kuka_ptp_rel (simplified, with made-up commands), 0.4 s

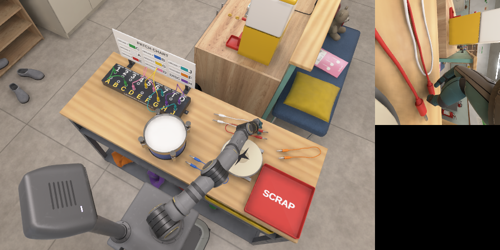R joints 24 73 26 49 -77 22 10, 720 -186 17, 15 -58 -80, 97 25 0, 12, tips 13 22 104, 13 57 105, 6 36 62. Torso joints 580. Base. Camera 9 -134 1259, 39 22 -89, 49 -87 0

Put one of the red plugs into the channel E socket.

PTP_REL {A1 -0.04, A2 0.06, A3 -0.16, A4 -0.03, A5 0.05, A6 -0.11, A7 0.06}
GRIP(11.1)
SET_thumb({thumb_x -0.1, thumb_y 2.0, thumb_z 0.0})
SET_index({index_x 0.2, index_y -1.7, index_z 0.0})
